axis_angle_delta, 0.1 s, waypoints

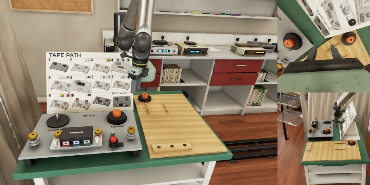R 464 20 133, -4 -9 -100, -84 54 -1, 47. Base. Camera 1234 -108 509, -88 17 -45, 16 99 5

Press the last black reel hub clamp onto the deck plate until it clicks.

position: -5.5 4.3 -0.9; rotation: 0.84 -0.12 -0.53 0.7
base: 0.0 0.0 0.0
